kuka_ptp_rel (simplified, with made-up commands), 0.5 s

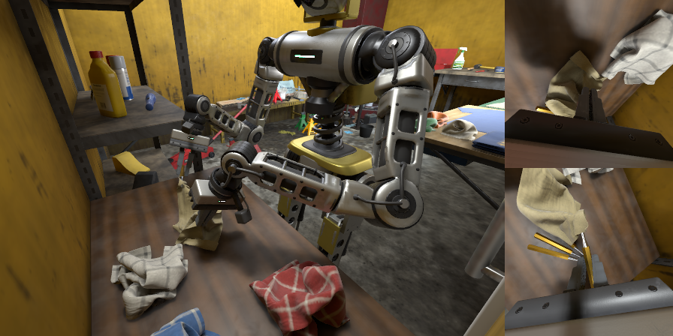R joints 10 11 -13 120 18 -99 126, 438 -155 922, 42 19 -89, 89 -29 35, 13. L joints 29 26 -44 104 40 -75 -48, 461 56 888, 33 -39 -86, 93 -2 37, 3. Torso joints 484. Base. Camera 590 516 1269, -46 -76 -46, -85 52 -2

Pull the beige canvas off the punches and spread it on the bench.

R: PTP_REL {A1 0.30, A2 0.26, A3 -1.02, A4 -1.20, A5 0.25, A6 0.64, A7 0.39}
R: GRIP(0.0)
L: PTP_REL {A1 -0.68, A2 -0.11, A3 -0.26, A4 -1.13, A5 1.02, A6 1.07, A7 -1.16}
L: GRIP(0.6)
